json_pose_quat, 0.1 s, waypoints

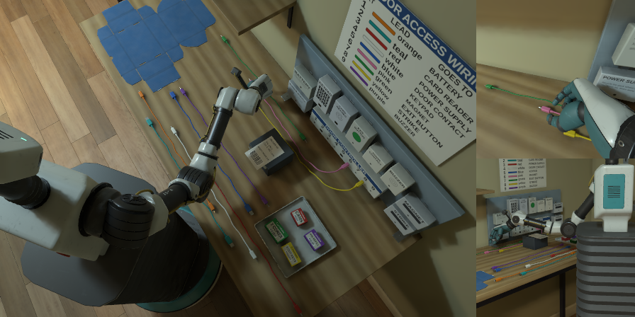R 666 -244 69, 37 48 -80, 80 -60 0, 10, tips 15 29 125, 15 65 126, 6 43 74, -10 41 66, -22 39 60. Base. Camera -32 -498 1216, 32 16 -93, 34 -94 -5
{"arm": {"position": [0.666, -0.244, 0.069], "rotation": [0.141, -0.847, -0.425, -0.286], "gripper": 0.010, "thumb": [0.015, 0.029, 0.125], "index": [0.015, 0.065, 0.126], "middle": [0.006, 0.043, 0.074], "ring": [-0.010, 0.041, 0.066], "little": [-0.022, 0.039, 0.060]}, "base": [0.000, 0.000, 0.000]}

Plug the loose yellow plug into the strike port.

{"arm": {"position": [0.625, -0.267, 0.052], "rotation": [0.157, -0.838, -0.427, -0.302], "gripper": 0.009, "index": [0.015, 0.063, 0.125], "little": [-0.021, 0.040, 0.058]}, "base": [-0.001, -0.001, 0.000]}
